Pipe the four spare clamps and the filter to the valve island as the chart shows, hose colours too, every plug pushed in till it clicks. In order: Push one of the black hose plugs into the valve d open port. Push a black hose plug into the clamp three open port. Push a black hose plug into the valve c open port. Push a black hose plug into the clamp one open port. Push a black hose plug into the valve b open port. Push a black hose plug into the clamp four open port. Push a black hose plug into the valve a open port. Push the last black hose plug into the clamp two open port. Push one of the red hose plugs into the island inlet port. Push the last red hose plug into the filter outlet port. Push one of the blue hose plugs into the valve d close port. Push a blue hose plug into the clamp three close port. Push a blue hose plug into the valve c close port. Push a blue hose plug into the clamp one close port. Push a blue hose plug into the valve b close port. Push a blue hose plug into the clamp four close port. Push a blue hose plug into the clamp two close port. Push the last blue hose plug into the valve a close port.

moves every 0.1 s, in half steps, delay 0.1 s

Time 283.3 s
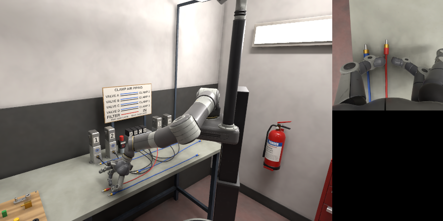C516 R427685483454586479444490582011t500483656i530624657m500518660r470625657e521578436

Rt500501502m500495500
Rt500501502m500495500
Rt500501502m500495500
Rt500502502m500495500
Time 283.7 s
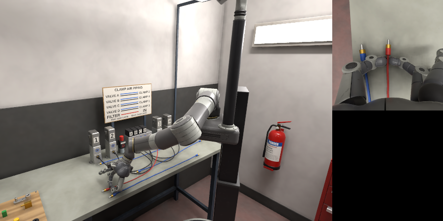C516 R427685482453586480444488582002t500486656i530624657m500512660r470625657e522578436

Rt500502502m500495500
Rt500503502m500494500
Rt500498501m500498499
Rt500507497i500497503m500486491r500497503
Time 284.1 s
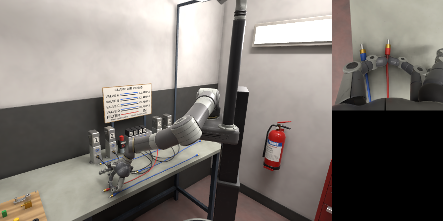C516 R427685482453586480444488582000t500487657i530624657m500510662r470625657e522578436

Rt500515491i500494505m500474481r500493506
Rt500520487i500493506m500466472
Ri500492506m500467473r500492506
R500500502t500520486i500492506r500492506
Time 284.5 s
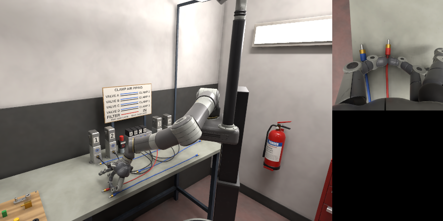C516 R427685482453586480444488582000t500488657i530619662m500509661r470619662e522578436

R500490502i500492506r500492506
R500474500i500492505r500492506e509488494
R500458500i500492505r500492505
R500454500t500518488i500492505m500470477r500492505
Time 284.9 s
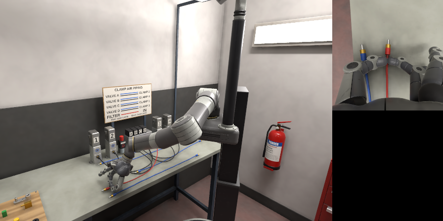C516 R427681483453586481444488582000t500488657i530609669m500509661r470610668e523575435

R500458500t500515491i500492505m500474482r500492505
R498468500t500512493i500492505m500479486r500492505
Rt500510494i500491504m500482488r500492504
R500498500i500494503r500496502
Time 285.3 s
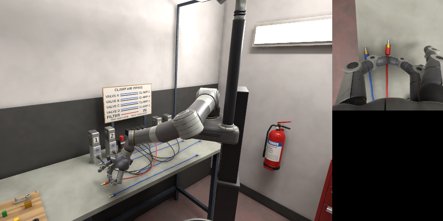C516 R427673483453586481444488582000t500488658i530600674m500509661r470601674e523570434

R500500500
Ri500498501r500498500
Rr500499500
R502486508500504500500i500499500r500498500
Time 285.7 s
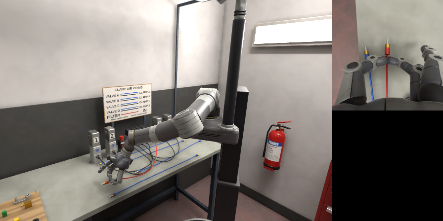C516 R427673483453586481444488582000t500488658i530595677m500509662r470597676e523570434

R503462524500512502500r500498501
R507440541500522502500e511464494
R511426559502532502500
R512432575505540503500t500513492m500478485
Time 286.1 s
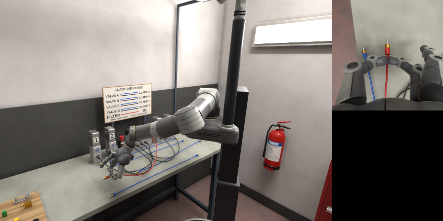C516 R428663489450586487455487589000t500488658i530594677m500509662r470595676e526561433

R512448585505546503500t500515490m500475482
R513468591505548503500t500517489m500472479
R514488593504548501500t500518487m500470476
R514498593506550501500t500520486m500467473
